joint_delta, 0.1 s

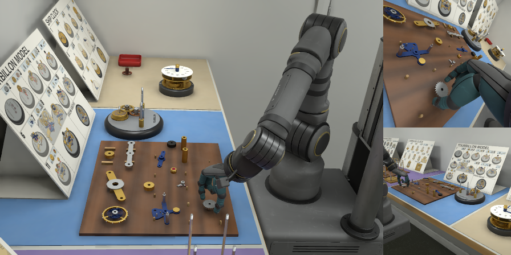R joints -40 -1 16 127 -36 72 134, 306 174 879, 7 5 -100, 50 -87 0, 26, tips 13 13 105, 13 66 105, 5 37 62. Torso joints 436. Base. Camera 426 936 1477, -8 -88 -47, -100 6 6

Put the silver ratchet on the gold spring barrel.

R500500500501500499500498t500503500i500498500m500500501 B500500500
